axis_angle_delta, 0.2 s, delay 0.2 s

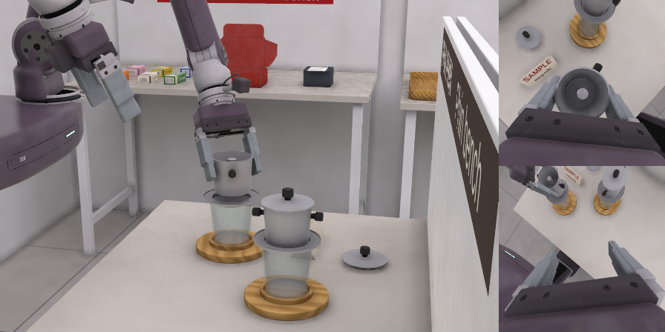R 310 -119 329, 27 34 -90, 73 -69 -5, 94. L 432 135 158, 31 -43 -85, -82 -58 0, 79. Base. Camera 684 -1040 521, -18 94 -28, 98 19 0

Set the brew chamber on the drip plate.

right position: 0.0 0.0 0.0; rotation: -0.36 -0.92 0.15 0.1
left position: -0.1 0.1 -1.8; rotation: -0.29 -0.95 0.12 0.1; gripper: 6.9
base: 0.0 0.0 0.0
